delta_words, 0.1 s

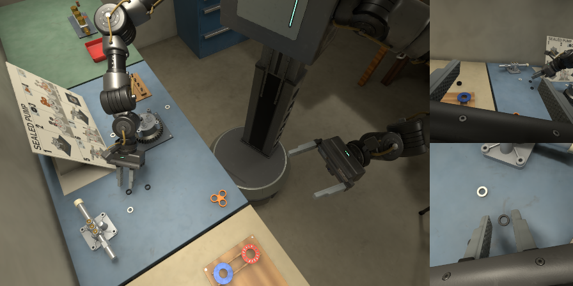R -291 816 354, -12 79 -60, -98 -1 20, 28. L 223 564 274, -94 7 -33, -33 5 94, 110. Base. Camera 868, 1 84 54, 100 -1 0

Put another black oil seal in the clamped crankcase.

R left 1 down 5 near 2 L right 0 B500500500
